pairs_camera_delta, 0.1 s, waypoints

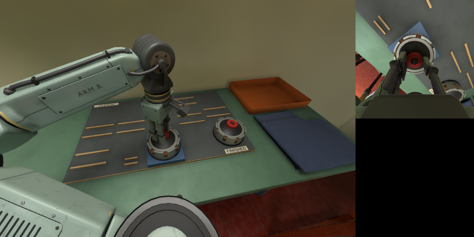R -50 46 446, 0 70 72, 42 -65 63, 38. Base. Camera 1311, 0 -70 -71

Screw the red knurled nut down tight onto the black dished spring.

position x=+0 y=+1 z=+0 rotation rx=-0.6 ry=+27.2 rz=+27.7 grip=-11 | base forward=+0 left=+0 turn_left=+0.0
